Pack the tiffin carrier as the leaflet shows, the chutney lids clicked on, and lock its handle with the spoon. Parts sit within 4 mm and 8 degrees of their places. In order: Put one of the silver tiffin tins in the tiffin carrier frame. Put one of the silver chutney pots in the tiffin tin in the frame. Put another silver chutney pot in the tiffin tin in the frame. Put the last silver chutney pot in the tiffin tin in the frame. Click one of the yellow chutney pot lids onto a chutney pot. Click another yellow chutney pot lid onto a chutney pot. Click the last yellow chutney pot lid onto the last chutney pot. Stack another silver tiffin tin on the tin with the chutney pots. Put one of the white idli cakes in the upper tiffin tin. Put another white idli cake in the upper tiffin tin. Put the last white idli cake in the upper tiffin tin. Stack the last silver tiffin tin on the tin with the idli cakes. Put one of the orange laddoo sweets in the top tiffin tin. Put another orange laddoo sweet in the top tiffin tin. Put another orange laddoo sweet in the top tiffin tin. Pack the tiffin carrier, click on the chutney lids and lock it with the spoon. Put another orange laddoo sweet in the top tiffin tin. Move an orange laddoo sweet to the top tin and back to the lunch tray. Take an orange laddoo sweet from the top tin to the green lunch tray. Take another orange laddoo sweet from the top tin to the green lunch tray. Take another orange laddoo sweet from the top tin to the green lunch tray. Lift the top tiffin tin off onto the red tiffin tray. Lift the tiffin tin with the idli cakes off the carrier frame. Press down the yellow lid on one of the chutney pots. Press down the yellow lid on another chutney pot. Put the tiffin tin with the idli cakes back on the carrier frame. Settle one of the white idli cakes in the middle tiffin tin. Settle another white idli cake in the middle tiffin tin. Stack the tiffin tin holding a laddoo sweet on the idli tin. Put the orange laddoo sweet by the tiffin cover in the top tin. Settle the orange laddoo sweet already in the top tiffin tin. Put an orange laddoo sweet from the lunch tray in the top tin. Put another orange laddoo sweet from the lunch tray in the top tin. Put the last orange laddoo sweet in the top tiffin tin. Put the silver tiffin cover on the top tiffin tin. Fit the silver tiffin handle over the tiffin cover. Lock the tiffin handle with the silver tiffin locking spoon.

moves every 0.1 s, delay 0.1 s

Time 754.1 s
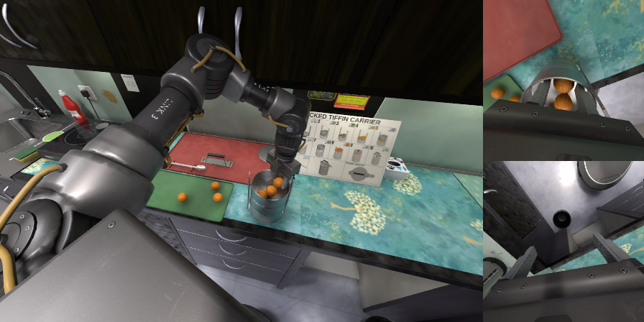C544 R651587222500600500416500554110e623492170 L535631354500600500561500421047e481531354 E533544

hold
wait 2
L500500500500500499494
L500498500
L499495500
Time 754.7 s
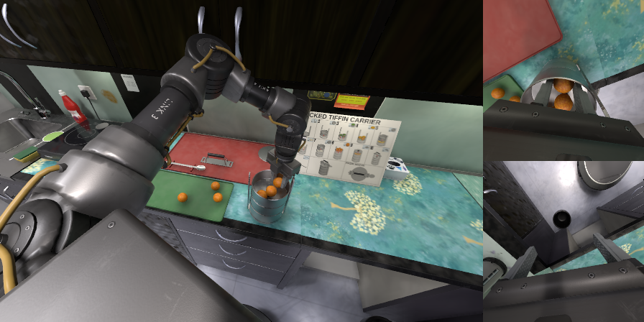C544 R651587222500600500416500554110e623492170 L535631354500600500561500421039e480531354 E533544

L499489500
L499485499
L499481499
L499478499
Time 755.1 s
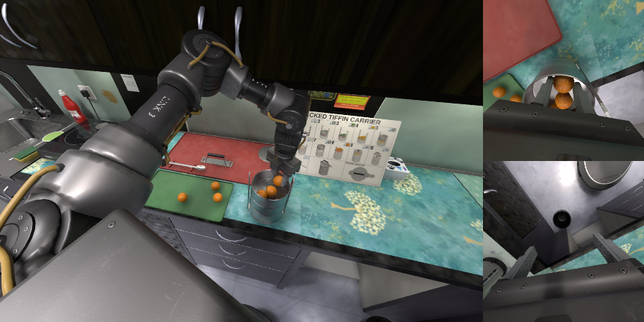C544 R651587222500600500416500554110e623492170 L534628354501600500561500421039e479529354 E533544

L499474500
L498470501
L489470505501503499500
L477473509503506497500e468477500
